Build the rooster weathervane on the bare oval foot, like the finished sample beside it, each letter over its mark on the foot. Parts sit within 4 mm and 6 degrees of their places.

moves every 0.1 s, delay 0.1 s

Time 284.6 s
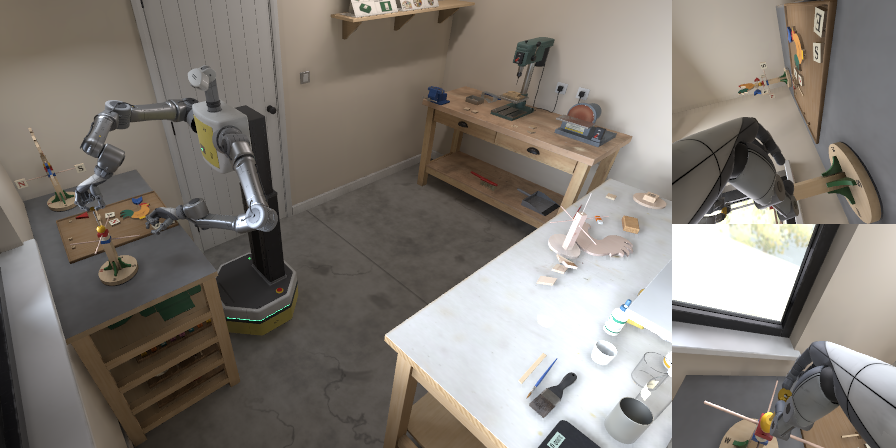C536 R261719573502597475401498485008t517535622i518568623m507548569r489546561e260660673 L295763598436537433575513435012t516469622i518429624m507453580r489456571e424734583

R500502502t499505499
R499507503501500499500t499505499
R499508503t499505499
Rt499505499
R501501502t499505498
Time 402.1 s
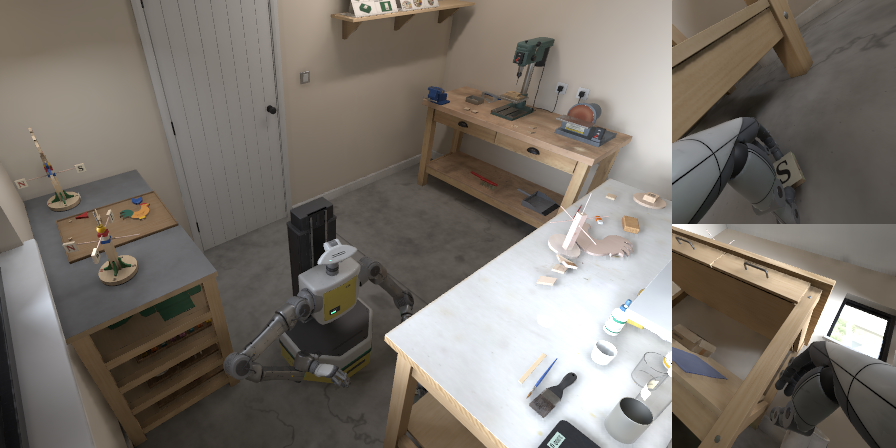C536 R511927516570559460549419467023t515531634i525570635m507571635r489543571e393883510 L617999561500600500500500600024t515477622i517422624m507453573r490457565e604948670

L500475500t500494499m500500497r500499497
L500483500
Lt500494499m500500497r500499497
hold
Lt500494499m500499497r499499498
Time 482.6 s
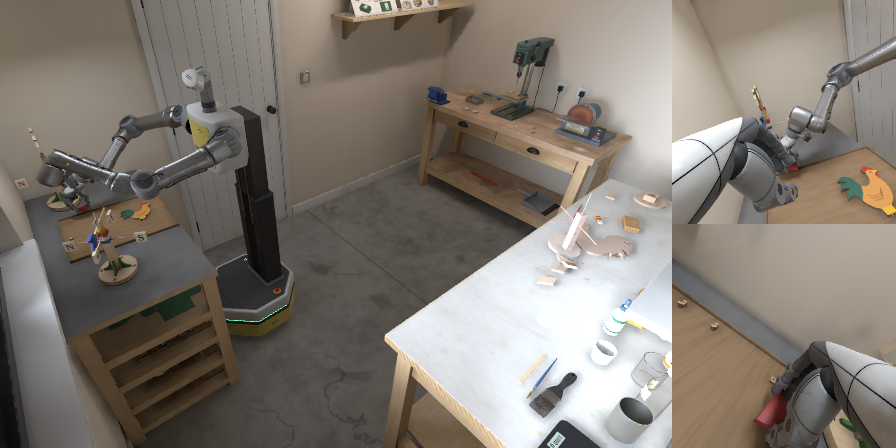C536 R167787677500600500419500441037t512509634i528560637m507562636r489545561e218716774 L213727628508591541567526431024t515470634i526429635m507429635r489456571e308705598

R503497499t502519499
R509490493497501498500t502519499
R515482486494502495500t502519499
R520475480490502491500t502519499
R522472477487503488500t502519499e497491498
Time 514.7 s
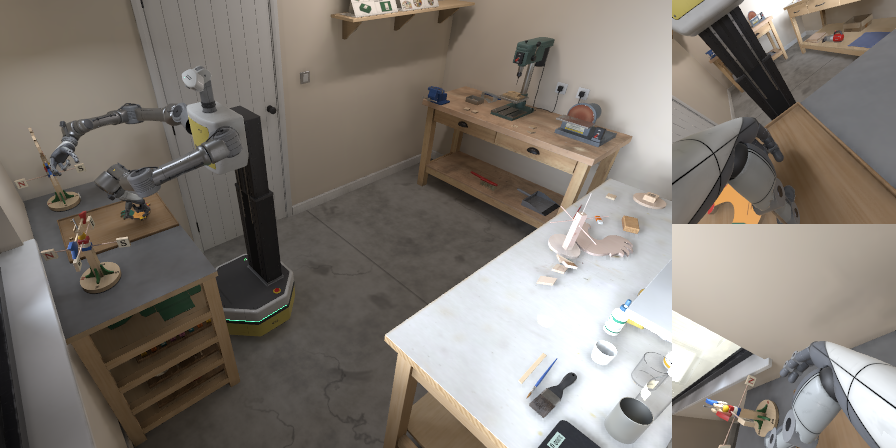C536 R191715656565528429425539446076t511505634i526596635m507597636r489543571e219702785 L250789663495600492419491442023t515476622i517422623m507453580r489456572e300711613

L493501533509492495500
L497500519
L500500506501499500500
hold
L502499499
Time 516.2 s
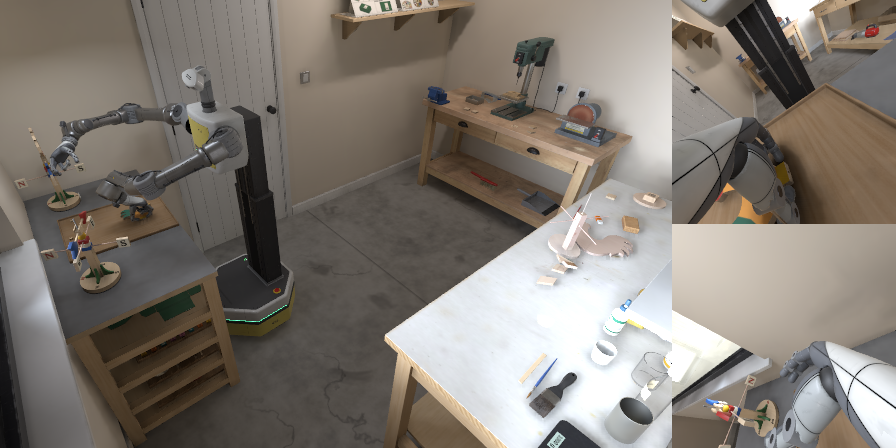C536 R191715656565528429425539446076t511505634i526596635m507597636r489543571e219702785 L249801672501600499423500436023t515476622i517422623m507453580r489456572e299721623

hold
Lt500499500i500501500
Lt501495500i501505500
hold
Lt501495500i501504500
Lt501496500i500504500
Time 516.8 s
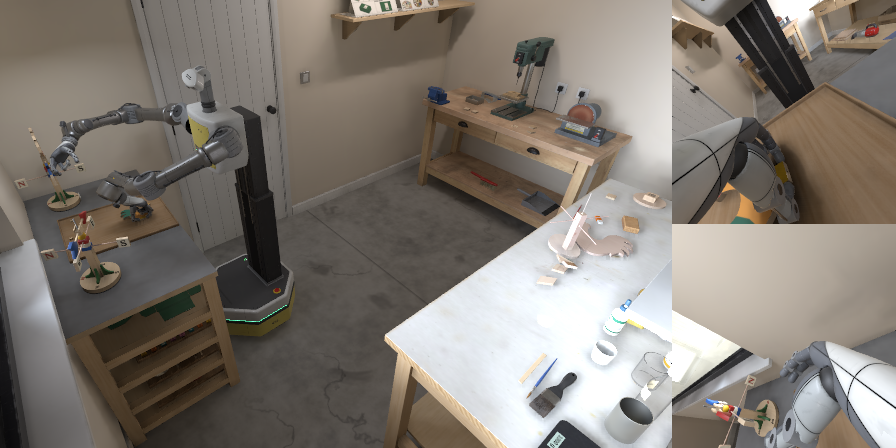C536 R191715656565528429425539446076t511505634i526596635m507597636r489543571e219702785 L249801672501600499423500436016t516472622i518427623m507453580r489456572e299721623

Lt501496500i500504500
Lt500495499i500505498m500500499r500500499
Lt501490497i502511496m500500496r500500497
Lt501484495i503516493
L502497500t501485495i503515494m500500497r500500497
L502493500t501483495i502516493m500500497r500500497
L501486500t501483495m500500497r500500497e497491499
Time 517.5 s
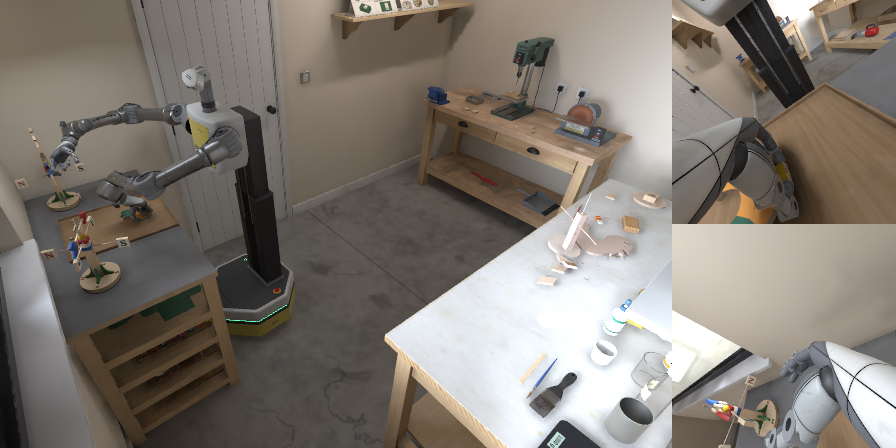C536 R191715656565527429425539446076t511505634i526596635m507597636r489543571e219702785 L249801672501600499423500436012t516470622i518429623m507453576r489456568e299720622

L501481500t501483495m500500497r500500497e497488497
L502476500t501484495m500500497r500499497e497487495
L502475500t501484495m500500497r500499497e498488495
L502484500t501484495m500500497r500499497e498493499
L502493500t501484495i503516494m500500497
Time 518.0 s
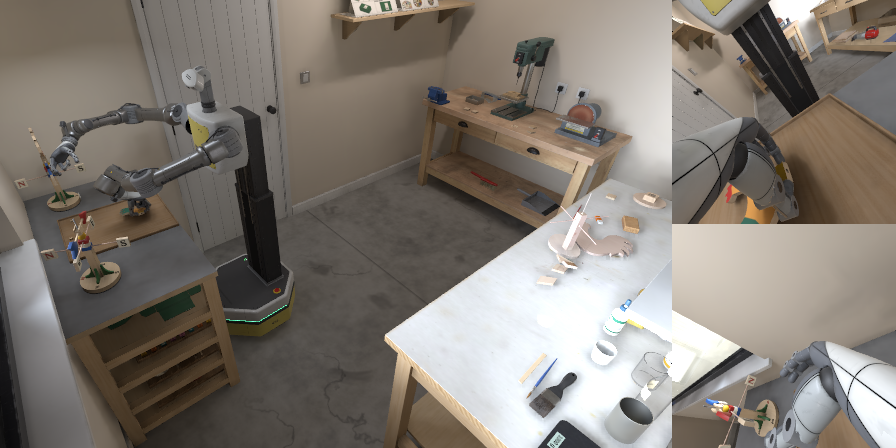C536 R191715656565527429425539446076t511505634i526596635m507597636r489543571e219702785 L249790672500600499423500436012t516469622i518429623m507453571r489455563e298714619

Lt501484495m500499497r500499498
Lt501484495
L502498499t501484495r500498499
L505489493500497502500t501484495
R501497498t500501500i500497500m500498500 L508478484500494504500t501484495
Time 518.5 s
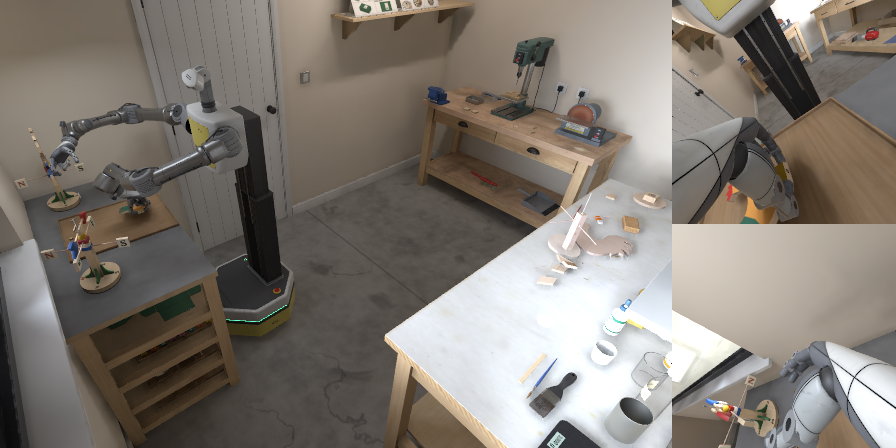C536 R191715656565527429425539446076t511505634i526596635m507597636r489543571e219702785 L249789672501600499423500436013t516469622i518429623m507452568r489453560e299713616

R497491491501500497500t501505500i500493500m500495500 L510468476500490507500t501484495
R492484482503500493500t501508500i500491500m500492500 L512463472500486509500t501484495e526477451
R486478474506500489500t502510500i500490500m500490500 L513461471501483510500t501484495e531474450
R484475470508501485500t502511500i500490500m500489499 L513462472501481510500t501484495
R490474468510502483500t502510500i500489500m500489499 L513463473502480511500t501484495
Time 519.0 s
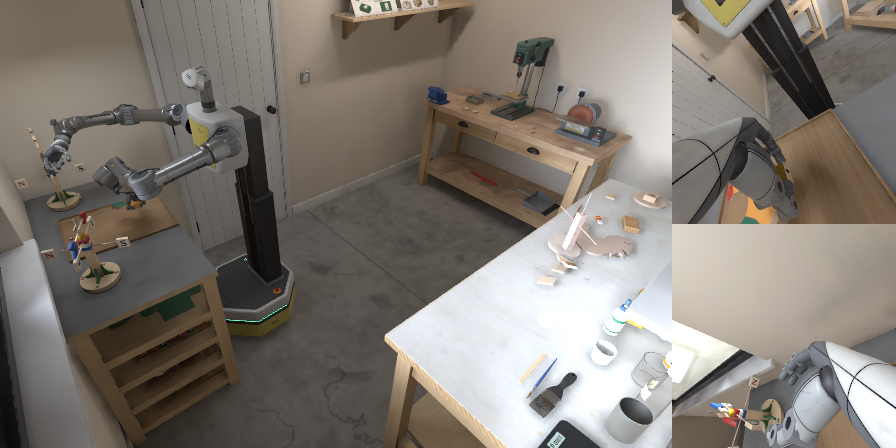C536 R186708648568523431431551449056t513514634i526585635m507587636r489543571e214699770 L253772659486599497441489420013t516469622i518429623m507452568r489453560e314701591

R499475467512503482500t502510500i500489500m500489500 L513464474503480511500t501484495
R514480469514504482500t501509500i500491500m500489500 L513464475504479511500t501484495
R528486472515505483500t501508500i500496500m500496500 L513465475504479512500t501484495
R537493477515506485500t500502500i500497500m500496500 L512465475505479512500t501484495
R542497482515507487500t500503500e499482485 L512464474506480511500t501484495e548487475
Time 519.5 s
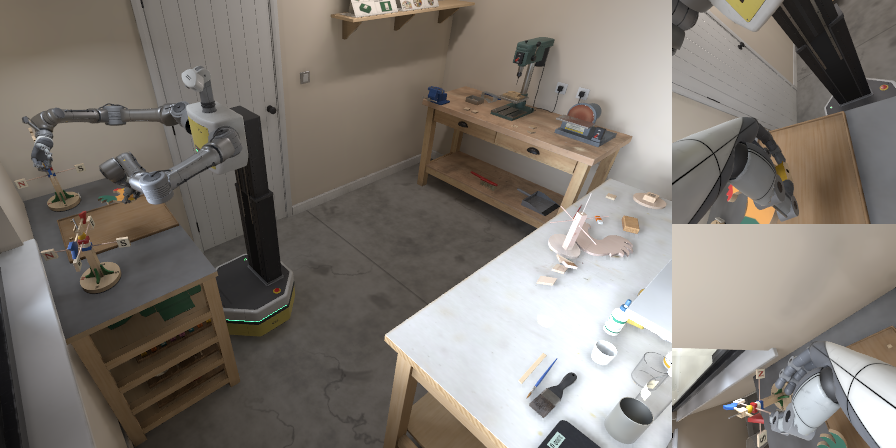C536 R193698630570516430452583471028t515529634i526572635m507573635r489543571e210690752 L258751643466594493483486403013t516469622i518429623m507452568r489453560e338693572

R547503488515508489500m500498500 L512464473507481511500t501484495
R550507494514508490500t500507499i499497500m500497499r500500498 L512463473507482511500t501484495
R551513503510505493500t500501500i499500500m499500500r500500501 L513463472507483510500t501484495
R550517510505503497500i500501500m500501500r500500501 L512463472507485509500t501484495
R547521517502501499500 L510467476506489507500t501484495
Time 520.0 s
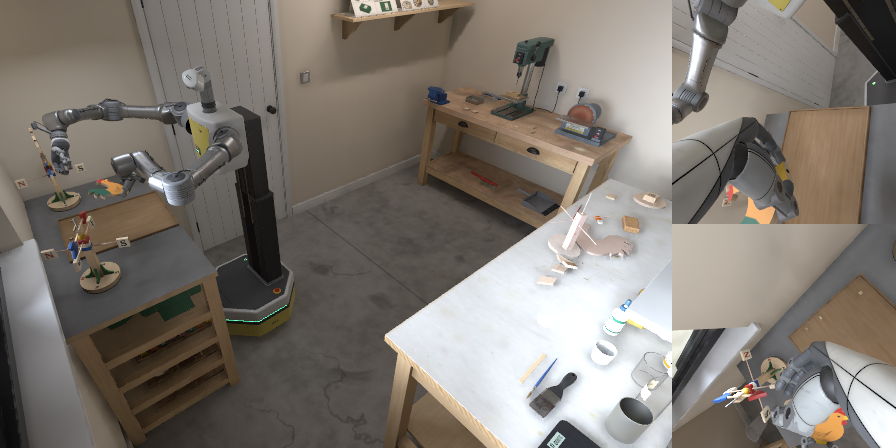C536 R218704628564521426463593494023t515531634i525570635m506570635r489543571e210685755 L264732628452587491516499401013t516469622i518429623m507452568r489453560e364687563

R542522521 L507474482504493505500t501484495
R535520520 L504485490502496502500t501484495
R527516515 Lt501484495
R515508508 Lt501484495
R506503503 Lt501484495
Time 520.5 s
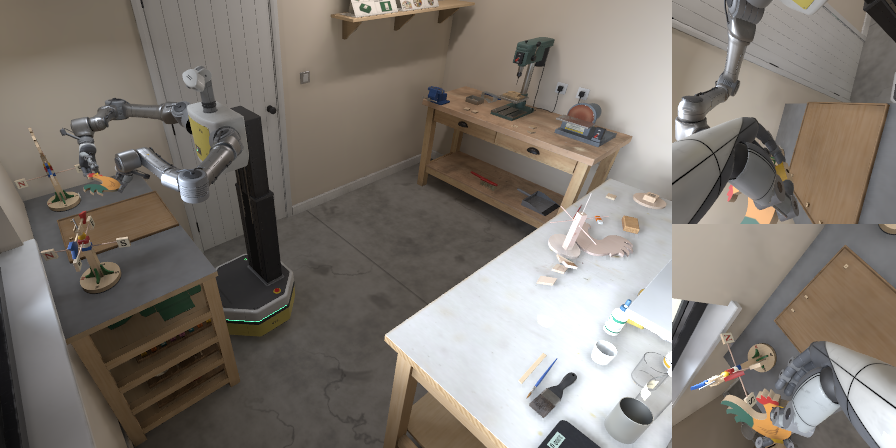C536 R234713636564521426463593495024t515531634i526571635m507571635r489543572e212688764 L265725623449586491523503403013t516469622i518429623m507452568r489453560e372684562

Lt501484495
Lt501484495
Lt501484495
Lt501484495
R500499501 Lt501484495
R500499501 L501499502500500501500t501484495
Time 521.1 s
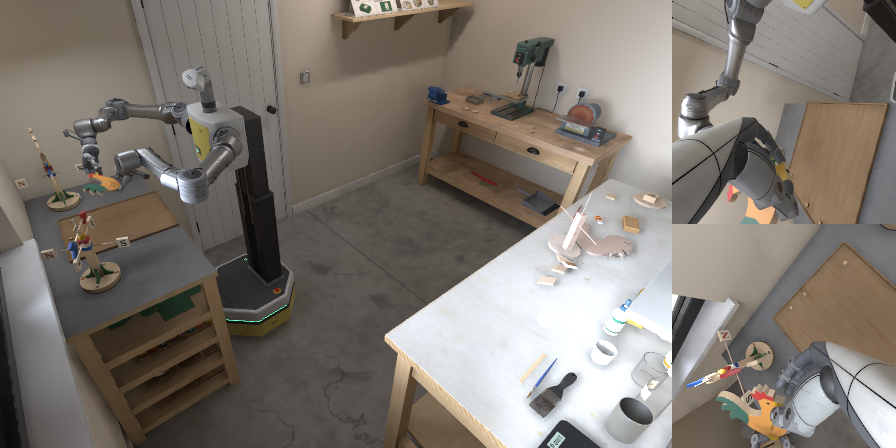C536 R234713637564521426463593494024t515531634i526571635m507571635r489543572e212688764 L265725623449586491523503403013t516469622i518429623m507452568r489453560e371684562

Lt501484495
Lt501484495
Lt501484495
Lt501484495
R504500498 Lt501484495
R510503494499500499500 Lt501484495
R514504491 Lt501484495
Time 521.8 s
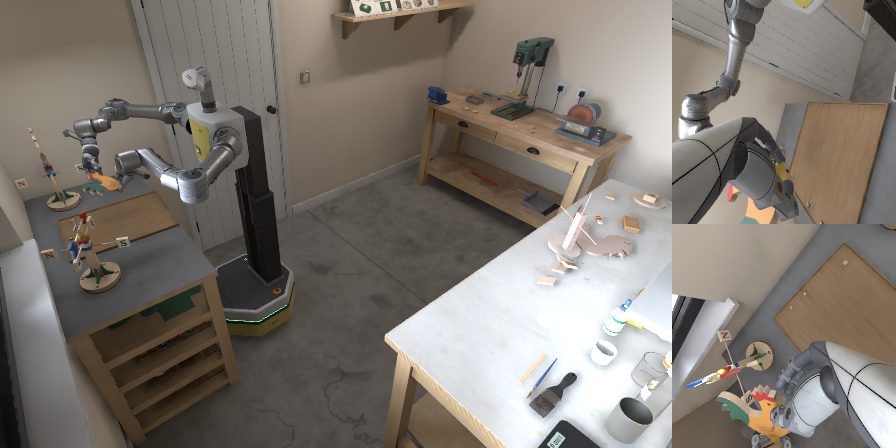C536 R237714635565520426464593494024t515531634i526571635m507571635r489543572e211689763 L265725624449585491523503403013t516469622i518429623m507452568r489453560e371684562

R514504490499501500500 Lt501484495i502516493
R511502490 Lt501484495
R509502492 Lt501484495
R506501494 Lt501483495
R505500496 Lt501483495
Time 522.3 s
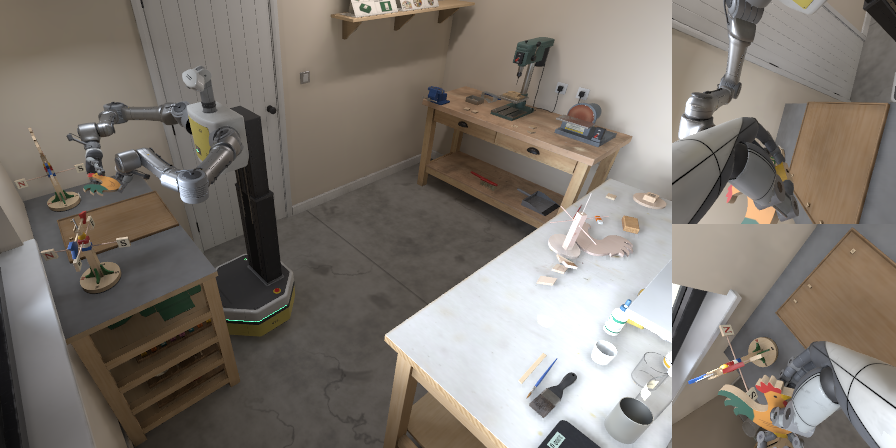C536 R241716630564520426464593494024t515531634i526571635m507571635r489543572e211691758 L265725624449585491523503403013t516469622i518429623m507452568r489453560e371684562

R504499498 Lt501483495
Lt501484495
Lt501484495
Rt500501500i500499500m500499500 Lt501483495
Rt501504500i500496500m500496500 Lt501483495
Ri500496500m500496500 Lt501483495
Rt501504500i500495500m500496500 Lt501484495
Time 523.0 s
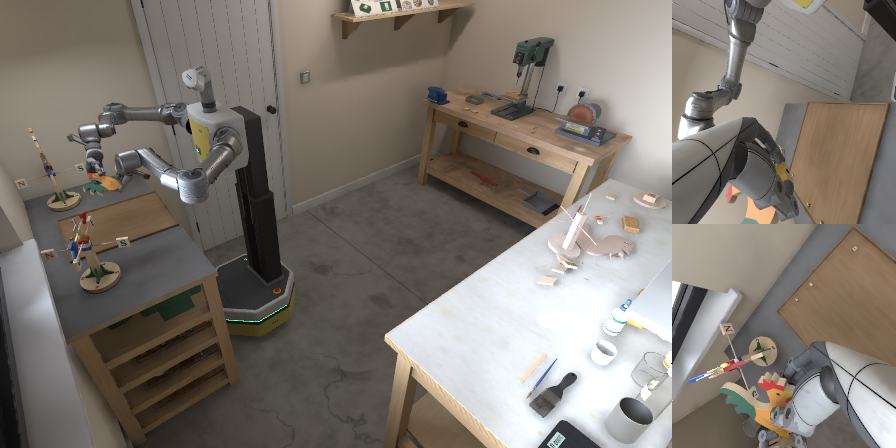C536 R241716630564520426464593494019t516533634i526568635m507569635r489543572e211692758 L265725624449585491523503403013t516469622i518429623m507452568r489453560e372684562

Rt501504500i500495500m500496500 Lt501484495
Ri500495500m500496500 Lt501483495
Rt501503500i500495500m500495500 Lt501483495
Rt500499500i500499500m500495500 Lt501483495
Rm500495500 Lt501484494
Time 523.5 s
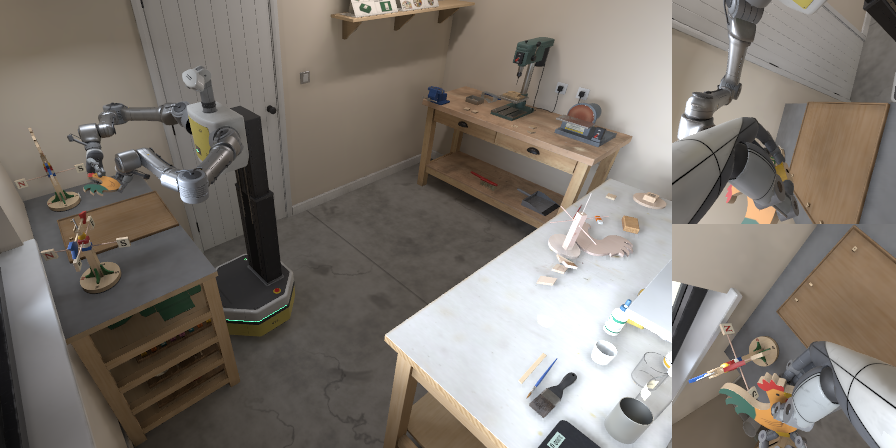C536 R241716630564520426464593494010t516536634i526562636m507562636r489543572e211692758 L265725624449585491523503403013t516469622i518429623m507452568r489453560e372684562

Rt501511497i499495498m500497498r500500499 Lt501483494
Rt503523492i498489496m499493495r500500497 Lt501483495
Rt503530488i497486495m499489494 Lt500484495
Rt503527489m499488494r500500497 Lt500484495
Rt503527489i497486494r500500497 Lt500484495
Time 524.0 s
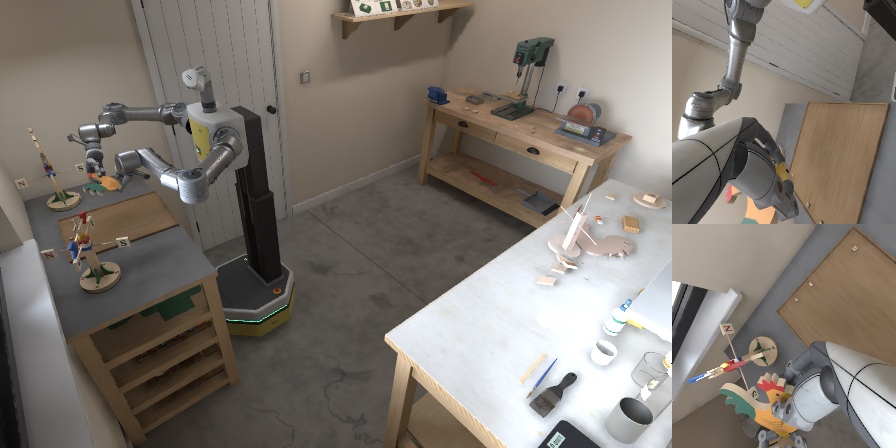C536 R241716630564520426464593494006t517539634i525561635m507561635r489543568e211692758 L265725624449585491523503403013t516469622i518429623m507452568r489453560e371684562

Rt503526489r500500497 Lt500484495
Rt503526489r500500497 Lt500484495
Rt503527489r500501497 Lt500484495
Rt503526489r500501497 Lt500487496i502512495
Rt503526489r500501497 Lt500496499i501504499
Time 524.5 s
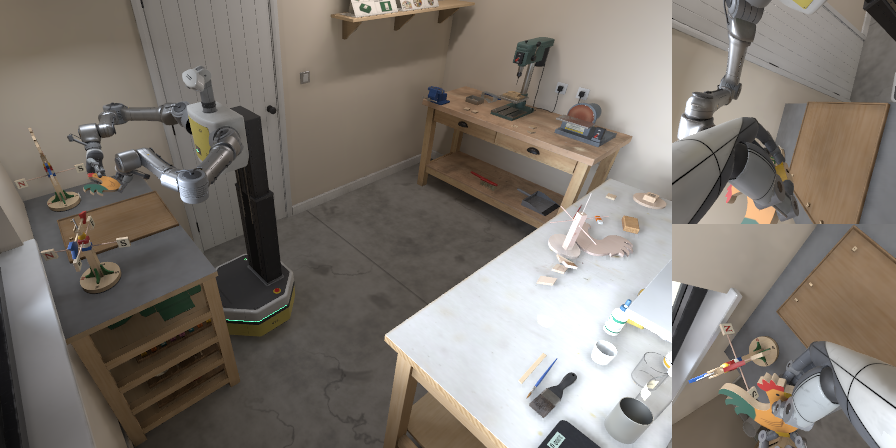C536 R241716630564520426464593494006t517539634i526561635m507561635r489544563e211692758 L265725624449585491523503403013t516470622i518429623m507452568r489453560e371684562

Rt502526489 Lt500501500i500500501
Rt502526489r500501498 Li500499500
Rt502526489 Lt500501500
Rt502526489r500502499 Li500499499
Rt502526489 Lt500503500i500498500
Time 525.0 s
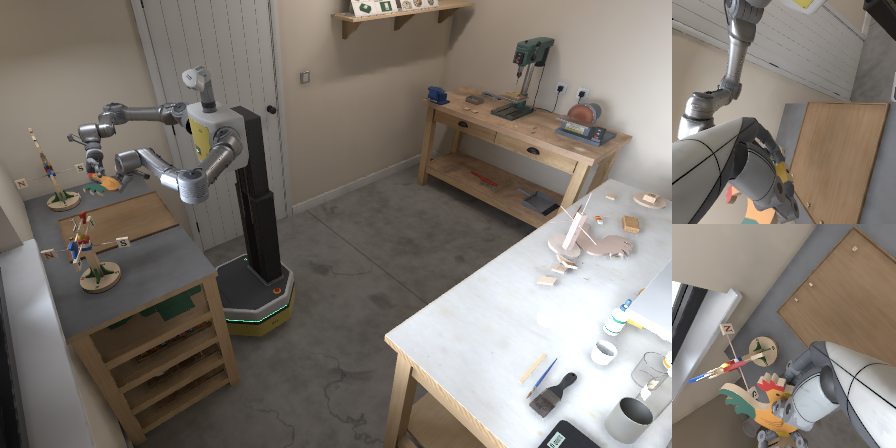C536 R241716630564520426464593494006t517539634i526561635m507561635r489546560e211692758 L265725624448585491523503403016t516472622i518427623m507452568r489453560e372684562

Rt502526489 Lt499507500i499493500m500501504r500502503
Rt502526489 Lm500501506r500503507
Rt502526489 Lm500500506r500503507
Rt502526489 Lt500501500m500500507r500501506
Rt502526489 Lm500500506r500500504
Rt502526489 Lr500500503
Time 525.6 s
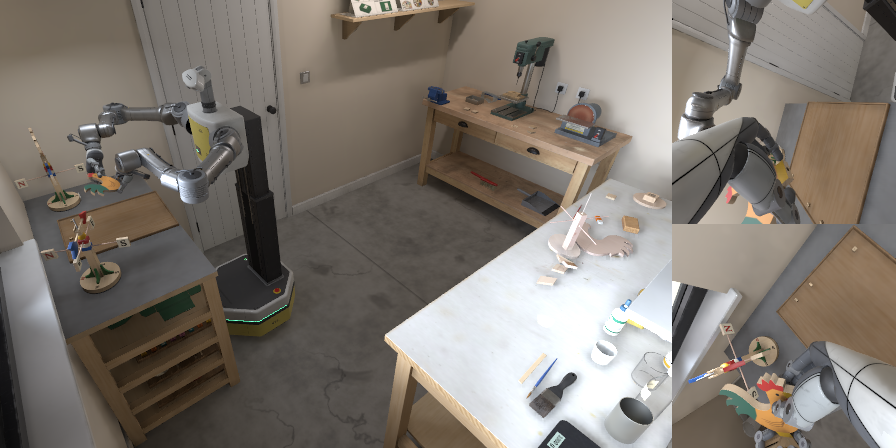C536 R241716630564520426464593494006t517539634i526561635m507561635r489547560e211692757 L265725624448585491523503403025t515478622i517420624m507453578r489456569e372684562

Rt502526489 Lm500500502
Rt502526489 L502498501
Rt502526489 L506491502
Rt502526489 L512482502
Rt502526489 L517475501
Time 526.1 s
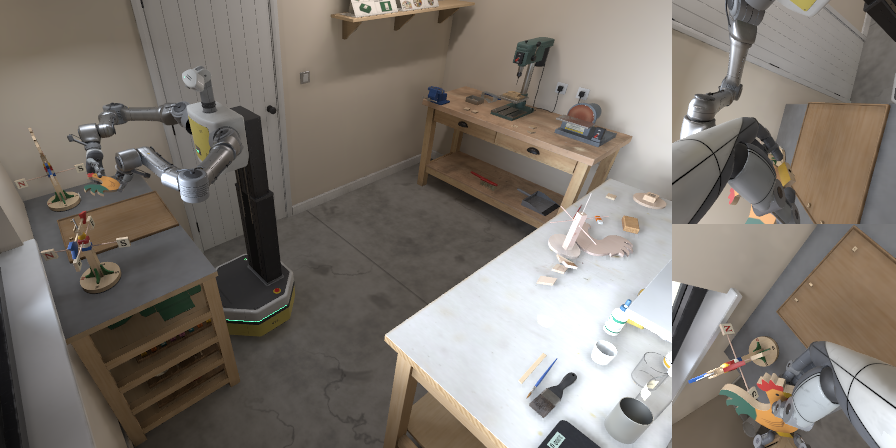C536 R241716630564520426464593494006t517539634i526561635m507561635r489547560e211692757 L267721624448585491523503403025t515478622i517420624m507453580r489456571e373682562

R502498499t502526489 L521471498e519480500
R502492489498499504500t502526489 L526469486e530478501
R502486477496497509500t502526489 L531469472e540479503
R503481466495496515500t502526489 L533472462
R504478461493495520500t502526489 L532475458
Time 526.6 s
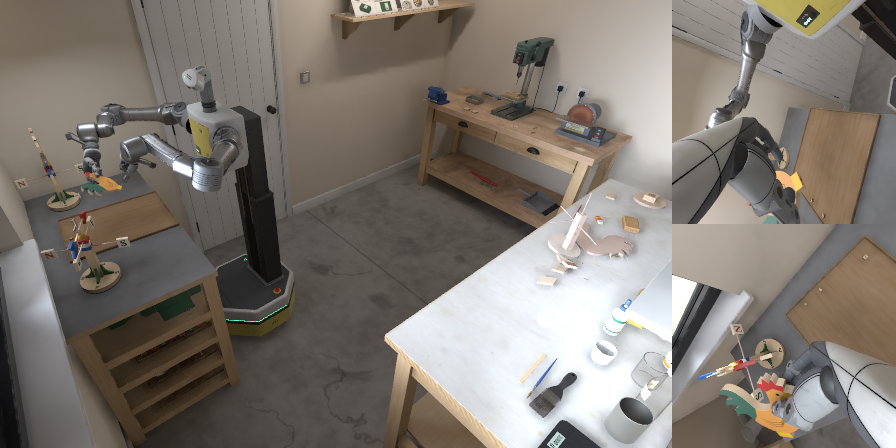C536 R242710619564526428450586486006t517539634i526561635m507561635r489547560e210690749 L283705612448585491523503403025t515478622i517420624m507453580r489456571e392671563

R504477461492495523500t502526489e501491459 L527480463
R503478463491496525500t502526489e502490462 L520485472
R502477465491497526500t502526489e504491463 L511491485e508500502
R503478466491498526500t502526489e506493463 Le501500500
R503478466492499526500t502526489e507492463
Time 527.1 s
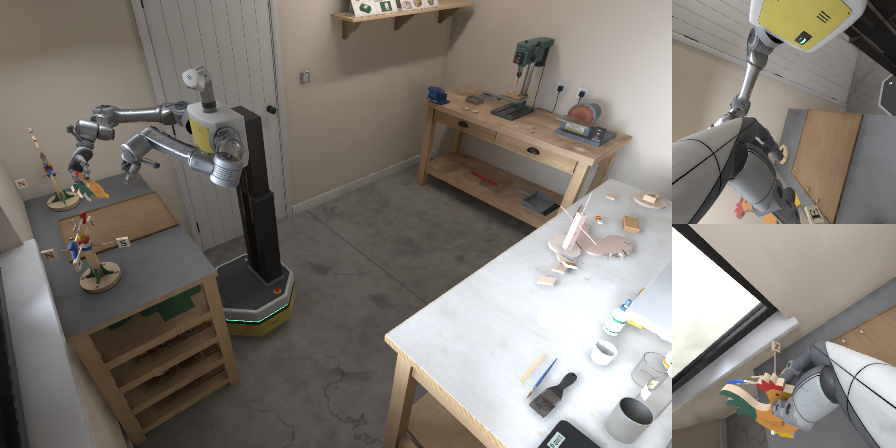C536 R243700599554543427420552472006t517539634i526561635m507561635r489547560e211685729 L290700601448585491523504403025t515478622i517420624m507453580r489456571e403669565

R504479465492500526500t501526489e509493462
R504479463493501526500t501526489
R505479461493502525500t501526489
R505481460494503522500t501526489
R504486461495503519500t501526489e518495460
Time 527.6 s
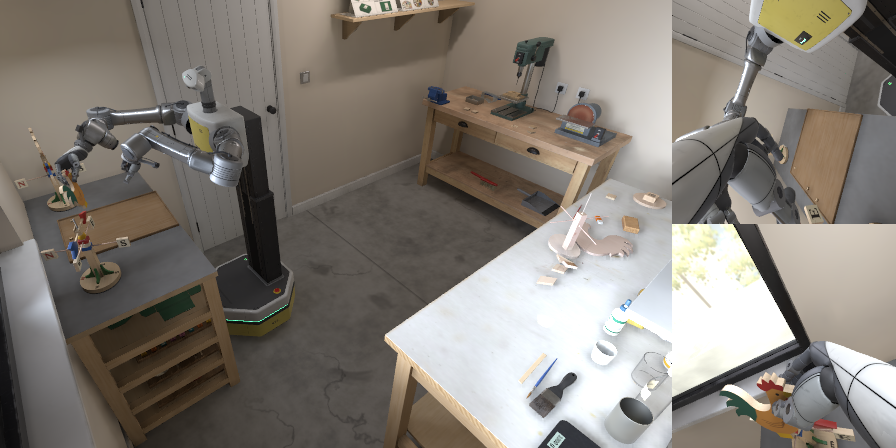C536 R243691580533553422406514470006t517539634i526561635m507561635r489547560e218680708 L290700601448585491523503403025t515478622i517420624m507453580r489456571e403669565

R503498470496502514500t501526489e515502469
R501508482497501508500t501526489e509508482
R500509494498501503500t501526489e504508492
Rt501526489e501506497
Rt501526489
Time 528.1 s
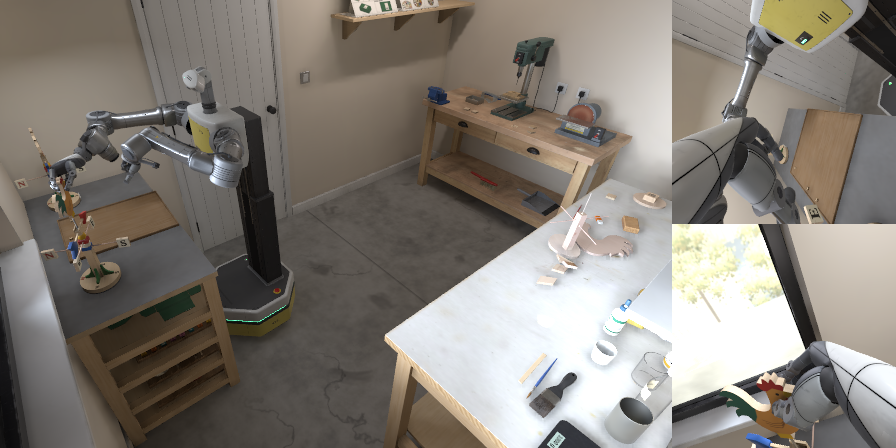C536 R243693570524555420404500471006t517539634i526561635m507561635r489547560e222681699 L289700601448585491523503403025t515478622i517420624m507453580r489456571e403669565

Rt501526489
Rt501526489
Rt501526489
R499499502t501526489
Rt501526489 L499499502
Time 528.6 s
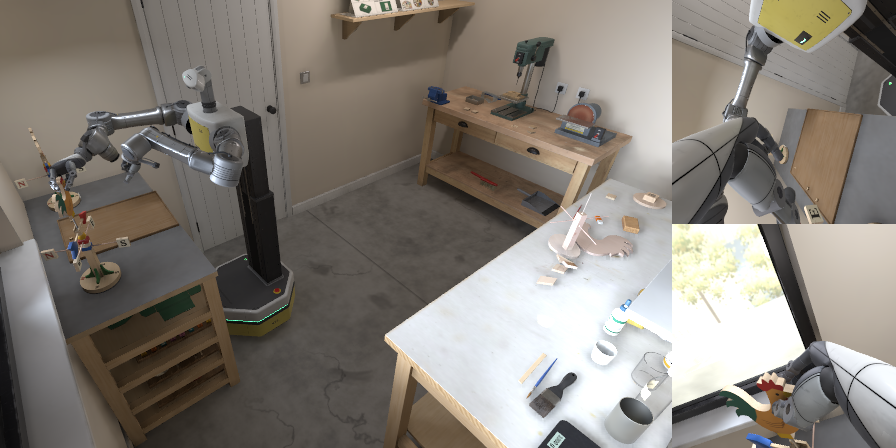C536 R244693570524554420404500471006t517539634i526561635m507561635r489547560e222681699 L290700601448585491523504403025t515478622i517420624m507453580r489456571e403669565

R499498503t501526489
Rt501526489
Rt501526489
Rt501526489
R500502504497500499500t501526489
R499506507493500498500t501526489
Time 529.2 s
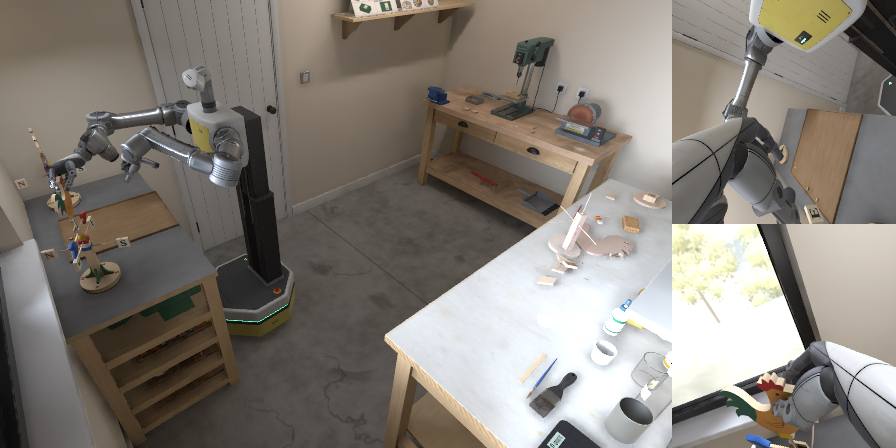C536 R243693571524553419404500471006t517539634i526561635m507561635r489547560e222682700 L289700601448585491523504403025t515478622i517420624m507453580r489456571e403669565

R498507508492500498500t501526489
R498504506t501526489
Rt501526489
Rt501526489
Rt501526489
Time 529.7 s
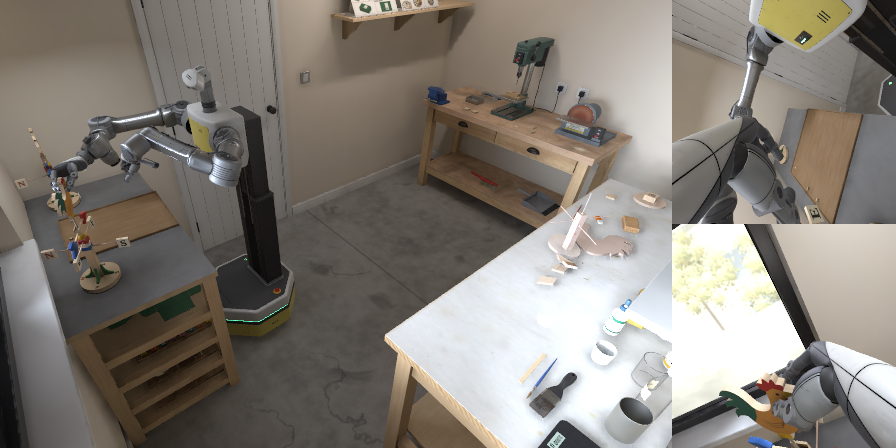C536 R243695572525547415404500471006t517539634i526561635m507561635r489547560e221688702 L289700601448585491523503403025t515478622i517420624m507453580r489456571e403669565

Rt500526489
Rt500526489
R500500502t500526489
R501501501t500526489
R501501501t500526489
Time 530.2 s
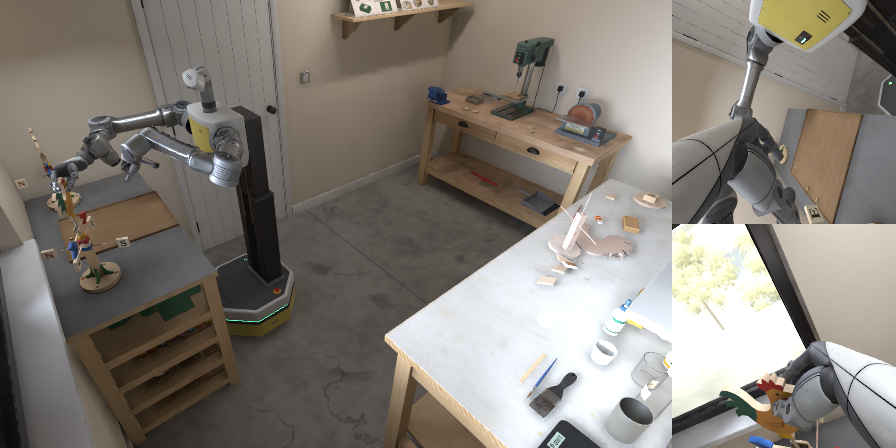C536 R243695572525547416404500471006t517539634i526561635m507561635r489547560e221688702 L289700601448585491523503403025t515478622i517420624m507453580r489456571e403669565

Rt500526489
R500500502t500526489
R500501502t500526489
R500502502t500526489i497485494
R500502502t500526489
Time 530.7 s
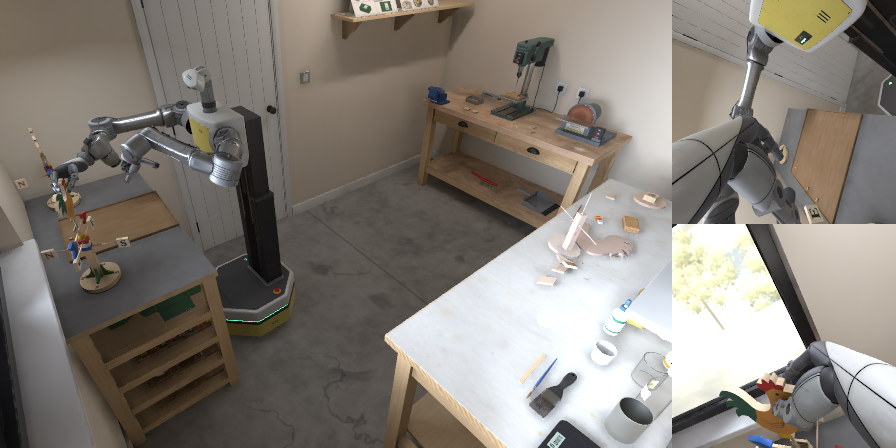C536 R243696572525547416404500471006t517539634i526561635m507561635r489547560e221689702 L289700601448585491523503403025t515478622i517420624m507453580r489456571e403669565

R500502502t500526489
R500501502t500526489
R500500502t500526489
Rt500526489
Rt500526489
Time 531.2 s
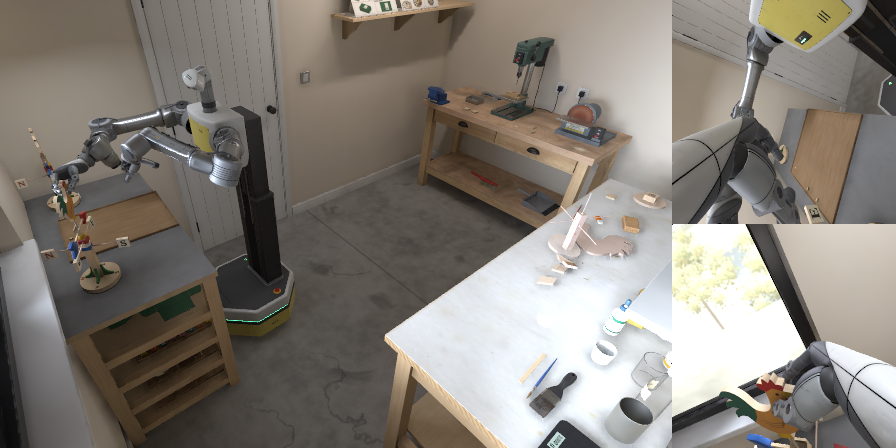C536 R243698572525547416404500471006t517539634i526561635m507561635r489547560e221690702 L289700601448585491523503403025t515478622i517420624m507453580r489456571e403669565

Rt500526489
Rt500526489
Rt500526489
R501499503t500525489
Rt500525490
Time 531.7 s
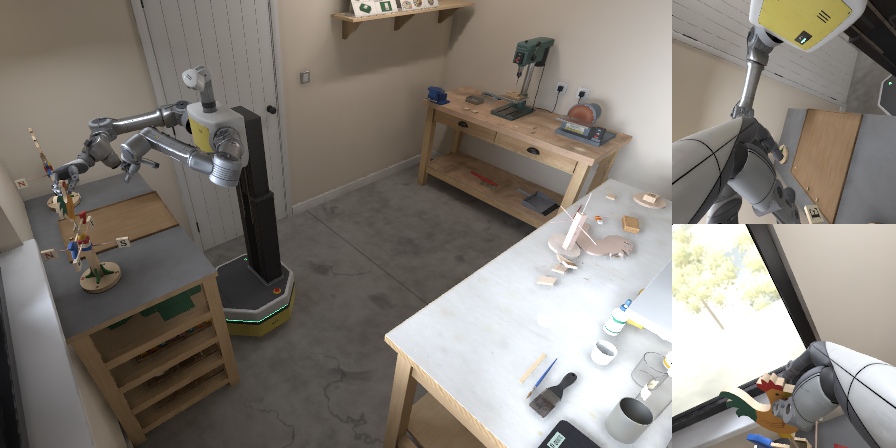C536 R243698572525547416404500471006t517539634i526561635m507561635r489547560e221690702 L289700601448585491523503403025t515478622i517420624m507453580r489456571e403669565

Rt500525490
R500498502t500526490
Rt500526490m499489495
Rt500526489
R500504502t500526489
R500513503499501499500t500526489e500508501
R500518503t500526489e501514500
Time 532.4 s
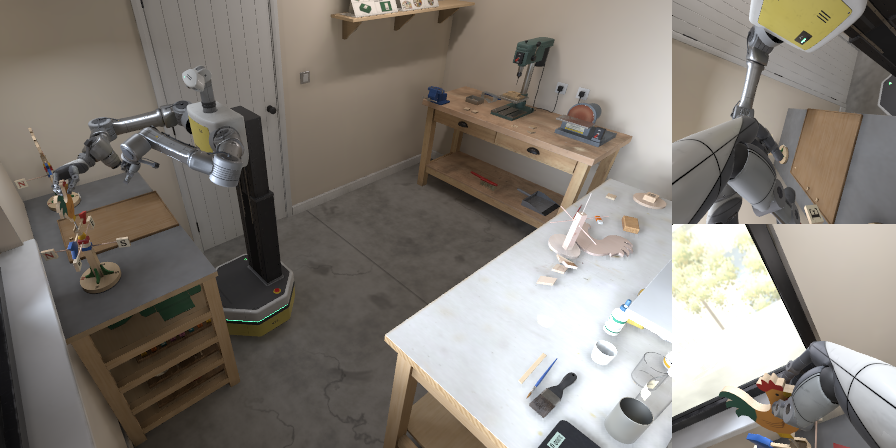C536 R243699572525547415404500471006t517539634i526561635m507561635r489547560e221692702 L289700601448585491523503403025t515478622i517420624m507453580r489456571e403669565

R499516503t500526489e502519499
R499511502500500499500t500525490e503519498
R500507502t500525490e503517498
R501503502t500525490e503511497
R500502502t500526490e502509499
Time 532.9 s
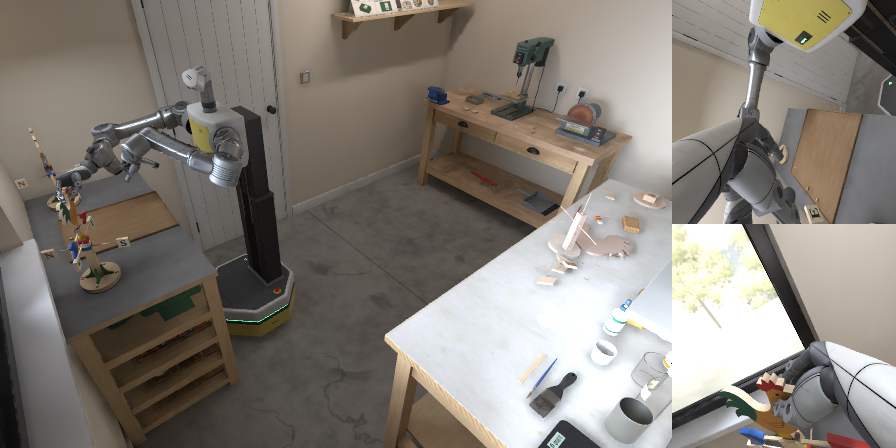C536 R243706572525547415404501472006t517539634i526561635m507561635r489547560e221700702 L289700601448585491523503403025t515478622i517420624m507453580r489456571e403669565

R500501502t500526490e501505500
R500502502t500526490
Rt500526489
R500500502t500526489
Rt500526489
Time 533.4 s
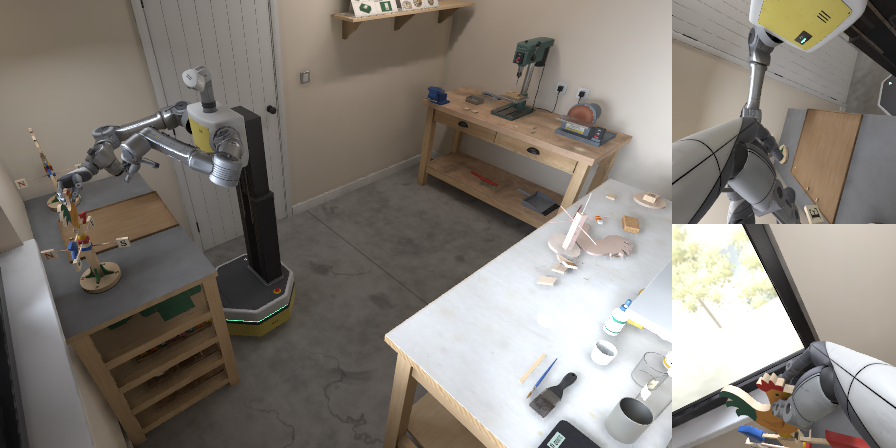C536 R243707572525547415404501472006t517539634i526561635m507561635r489547560e222701703 L289700601448585491523503403025t515478622i517420624m507453580r489456571e403669565

Rt500525489
Rt499525489
R500500503t499525490
R499502504499500500500t499525490
R499503505499499500500t499525490
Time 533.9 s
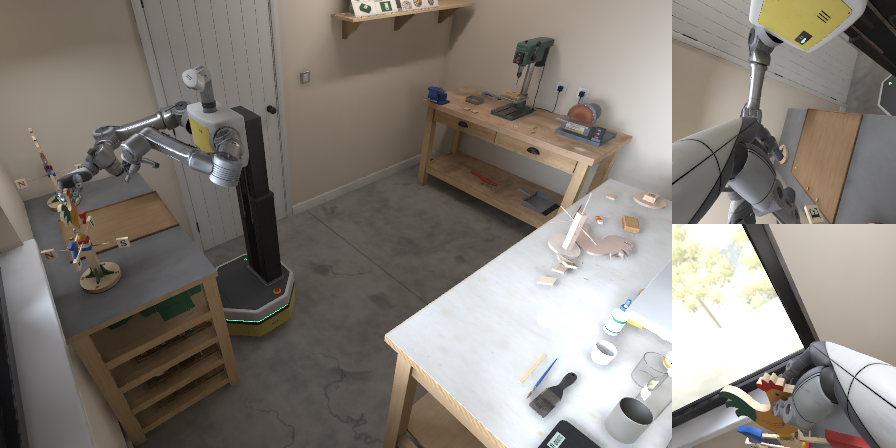C536 R242708573525546415404501472006t517538634i526561635m507561635r489547560e222702703 L289700601448585491523503403025t515478622i517420624m507453580r489456571e403669565

R499503505499499499500t499525490
Rt499525490
R501500502499500500500t499525490
R501499502t499525490
Rt499525490
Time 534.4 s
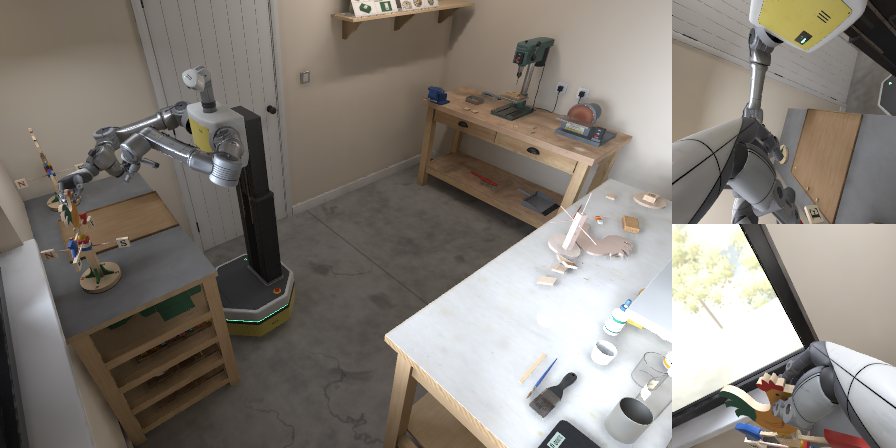C536 R242709574526545415404501471006t517538634i526561635m507561635r489547560e221703704 L289700601448585491523503403025t515478622i517420624m507453580r489456571e403669565

Rt499525490
Rt499523491i497487494m499490495
Rt499511497i498494498m500495498
Rt500499500i500501500m501500500
Rm500501500
hold
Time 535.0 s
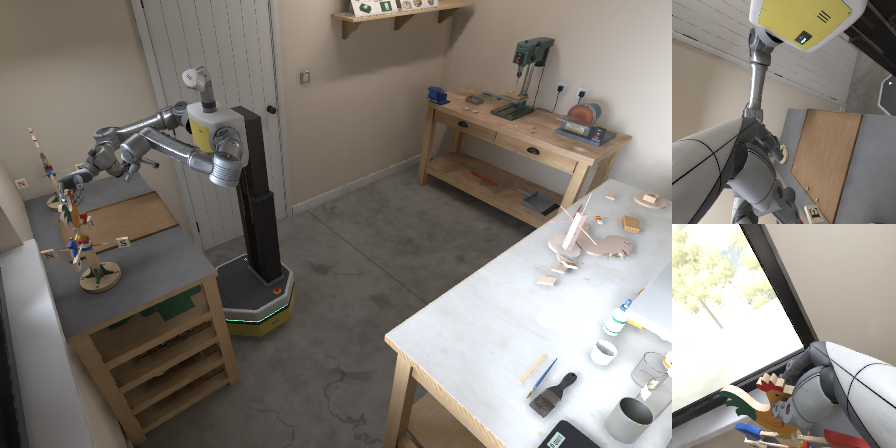C536 R242709574526545415404501471010t516536634i526562635m507563635r489547560e221703704 L289700601448585491523503403025t515478622i517420624m507453580r489456571e403669565

Rt500500499i500501500m499501500
Rt500499500i500502500m500502500
Rt499495500i500507500m500506500r500499502
Rr500498505
Rt500497500r500499506
Ri500501500r500499506
